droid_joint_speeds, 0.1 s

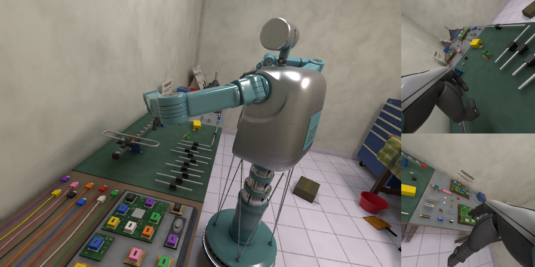R joints 36 104 -21 127 83 -58 37, 414 -401 1085, 0 0 -100, 100 0 0, 96, tips 15 -12 123, 21 106 124, 4 106 125. L joints 64 72 -71 102 95 -43 -41, 486 323 900, 13 5 -99, -52 86 -2, 12, tips 18 -27 107, 17 -66 108, 7 -43 74. Torso joints 311. Base. Camera -285 946 1376, 55 -71 -44, -74 -66 14

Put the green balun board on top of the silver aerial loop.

[0.00, 0.00, 0.01, 0.00, 0.00, 0.00, 0.00, 0.00, 0.000, 0.000, 0.000, 0.000, 0.000, 0.000, 0.000, 0.000, 0.000, -0.04, -0.37, -0.25, 0.52, -1.66, 0.14, 1.42, 0.88, 0.000, 0.000, 0.000, 0.000, 0.000, 0.000, 0.000, 0.000, 0.000, -0.001, 0.000, 0.000, 0.00]
